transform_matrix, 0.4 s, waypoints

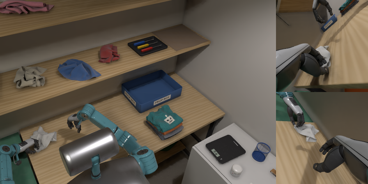R 604 -82 123, -1 5 -100, 92 40 1, 44, tips 15 17 124, 21 76 125, 4 76 125. L 660 165 20, 15 -31 -94, -42 84 -34, 13, tips 16 -32 124, 21 -58 126, 4 -62 125. Base. Camera -441 179 1311, 63 -43 -65, -54 -84 4
right matrix: -0.397 0.918 -0.012 0.604 0.917 0.397 0.047 -0.082 0.047 0.008 -0.999 0.123; gripper: 0.044; thumb: 0.015 0.017 0.124; index: 0.021 0.076 0.125; middle: 0.004 0.076 0.125
left matrix: -0.895 -0.419 0.152 0.660 -0.445 0.841 -0.307 0.165 0.001 -0.343 -0.939 0.020; gripper: 0.013; thumb: 0.016 -0.032 0.124; index: 0.021 -0.058 0.126; middle: 0.004 -0.062 0.125
base: 0.000 0.000 0.000

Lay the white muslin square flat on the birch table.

right matrix: -0.397 0.918 -0.012 0.604 0.917 0.397 0.047 -0.081 0.048 0.008 -0.999 0.123; thumb: 0.015 0.017 0.125; index: 0.021 0.076 0.126; middle: 0.004 0.076 0.126
left matrix: -0.895 -0.419 0.153 0.662 -0.446 0.841 -0.307 0.161 0.000 -0.343 -0.939 0.017; gripper: 0.000; thumb: 0.015 -0.037 0.124; index: 0.021 -0.051 0.126; middle: 0.004 -0.054 0.125
